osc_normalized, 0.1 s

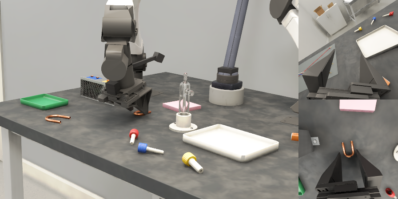R 276 -114 17, -25 -2 -97, 1 100 -2, 46. L 280 322 114, 91 -24 -34, -40 -69 -60, 75. Camera 1275 633 362, -79 -56 -25, -59 81 2

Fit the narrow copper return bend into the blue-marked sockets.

[-0.006, 0.005, -0.010, -0.005, 0.007, 0.006, -0.15, 0.000, 0.000, 0.000, 0.000, 0.000, 0.000, -1.00]
